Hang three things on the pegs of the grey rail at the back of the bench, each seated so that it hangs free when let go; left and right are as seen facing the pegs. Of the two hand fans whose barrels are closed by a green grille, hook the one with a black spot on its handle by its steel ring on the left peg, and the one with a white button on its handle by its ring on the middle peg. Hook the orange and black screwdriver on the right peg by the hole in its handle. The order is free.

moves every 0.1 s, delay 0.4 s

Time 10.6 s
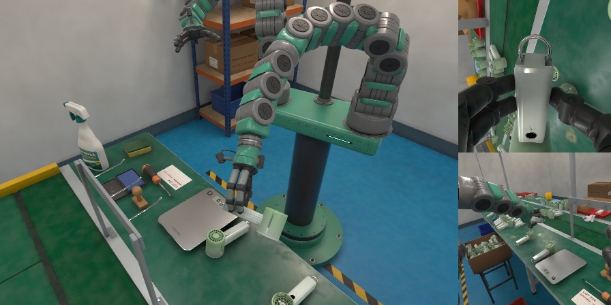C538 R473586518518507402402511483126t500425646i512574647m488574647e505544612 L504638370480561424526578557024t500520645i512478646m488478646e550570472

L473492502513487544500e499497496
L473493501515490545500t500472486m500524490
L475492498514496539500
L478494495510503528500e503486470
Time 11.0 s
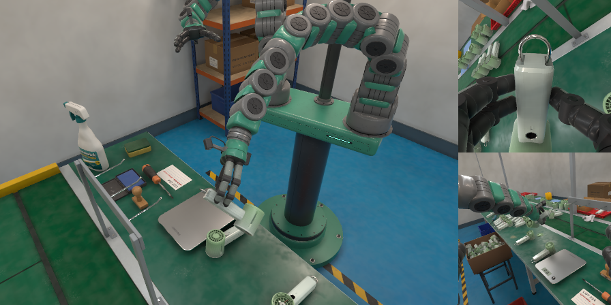C538 R473586518518507402402511483126t500425646i512574647m488574647e505544612 L492632372468554423463568563024t500520645i512478646m488478646e548568473

L482500494508507521500e506490463
L479501495506508517500e505497464
L479502491503506510500e501504468
L483503489500504504500e498507476
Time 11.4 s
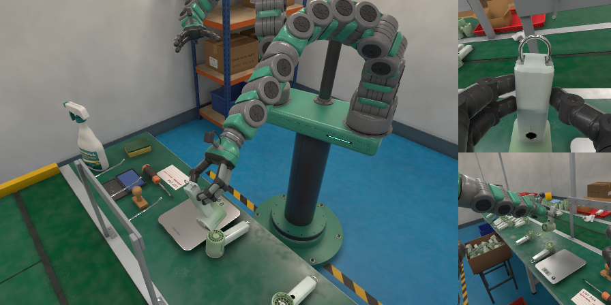C538 R473586518518507402402511483126t500425646i512574647m488574647e505545612 L479629371444544430428516568024t500520645i512478646m488478646e548565465

L492502493
hold
hold
hold
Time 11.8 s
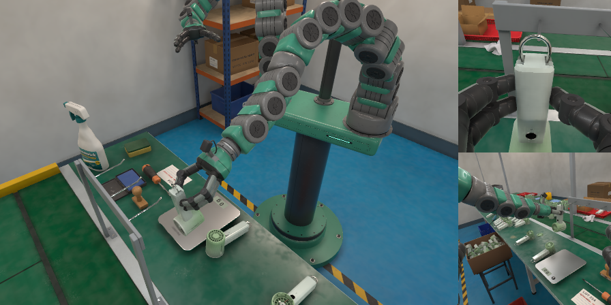C538 R473586518518507402402511483126t500425646i512574647m488574647e505544612 L470630369432538438433500574024t500520645i512478646m488478646e549565454

L496501497499501501500
L492504494498501502500
L490505492
L489505491499500501500
L490508489498500502500
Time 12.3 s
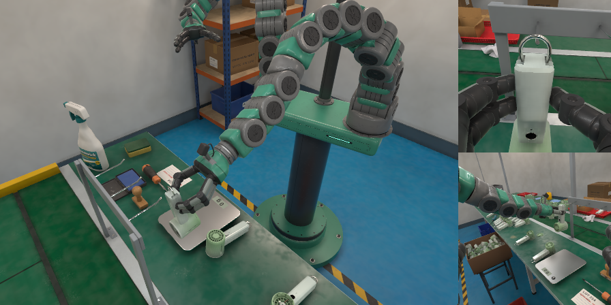C538 R473586518518507402402511483126t500425646i512574647m488574647e505544612 L469630368431537438434501575024t500520645i512478646m488478646e548566451

L489509491497501503500
L489506491496501504500
L490504490496500504500
L490503490496500504500
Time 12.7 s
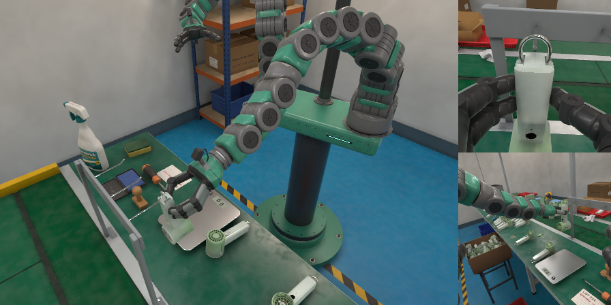C538 R473586518518507402402511483126t500425646i512574647m488574647e505544612 L464632364430534438434501575024t500520645i512478646m488478646e546573447

L490503490497500504500
L491503492498500503500
L493502494
L496502498499500501500
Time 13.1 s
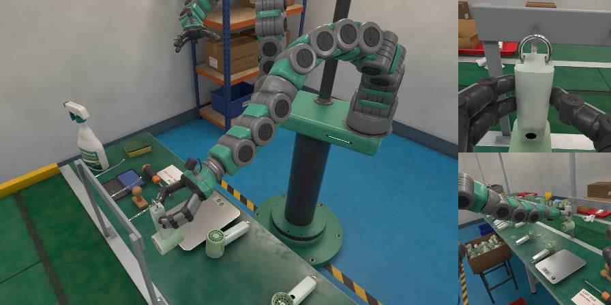C538 R473586518518507402402511483126t500425646i512574647m488574647e505544612 L460634360428528437434501575024t500520645i512478646m488478646e545578443

L499502500
hold
hold
hold
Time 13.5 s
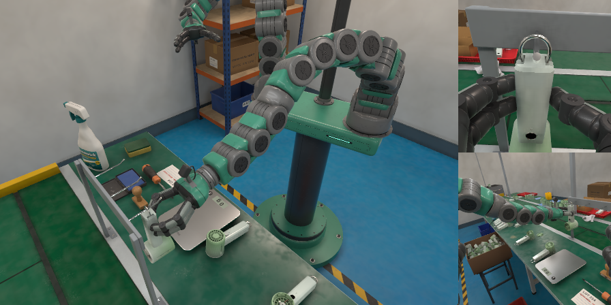C538 R473586518518507402402511483126t500425646i512574647m488574647e505544612 L456635357427523436434501575024t500520645i512478646m488478646e543583438

hold
Lt500486495i500513496m500513496
Lt500501500i500501500m500501500
Li500499500m500499500
Lt500501500i500498500m500498500
Li500498500m500498500
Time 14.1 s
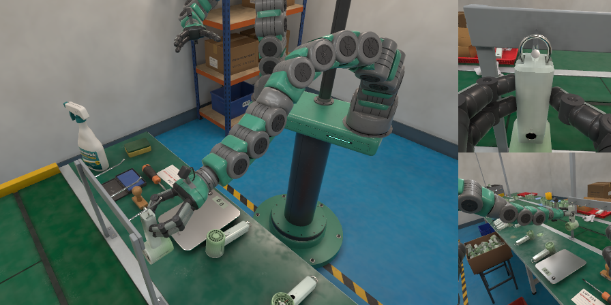C538 R473586518518507402402511483126t500425646i512574647m488574647e505544612 L456636357427522436434501575024t500520645i512478646m488478646e543583438

Lt500502500i500497500m500497500
Lt500507500i500495500m500495500
hold
Li500498500m500498500
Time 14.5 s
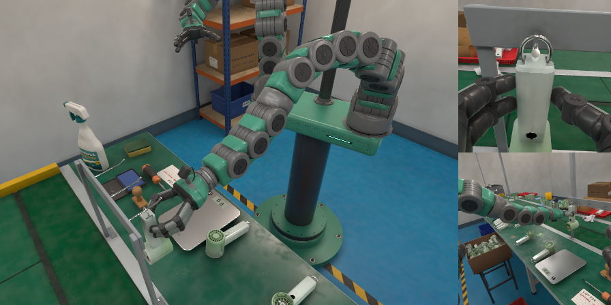C538 R473586518518507402402511483126t500425646i512574647m488574647e505544612 L455636357427522436434501575030t500523645i512476646m488476646e543583438

hold
hold
L501500501
L506500505501500499500
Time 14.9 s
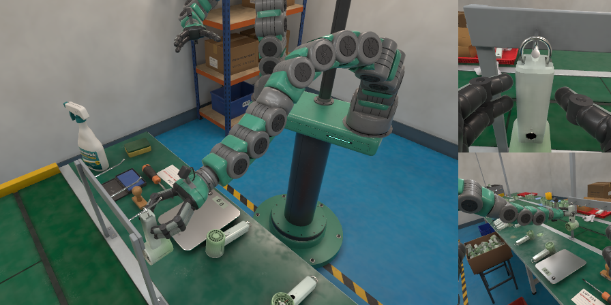C538 R473586518518507402402511483126t500425646i512574647m488574647e505544612 L456636357427522436434501575040t500529645i512472646m488472647e543583438

L513499512503500497500
L522498520506499492500
L529495526510497486500
L532497525512496484500
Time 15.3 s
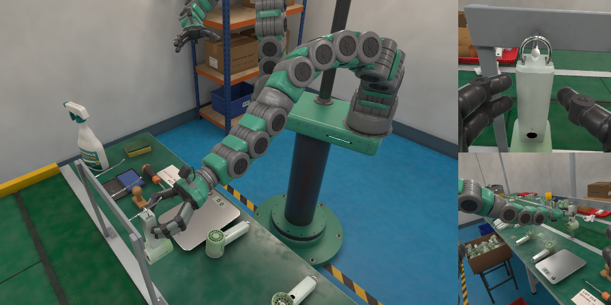C538 R473586518518507402402511483126t500425646i512574647m488574647e505544612 L456636357427523436434501575041t500530645i512471646m488472647e543583438

L529498522512497485500
L527503520512498485500
L525502520511498486500
L525503520509503482500
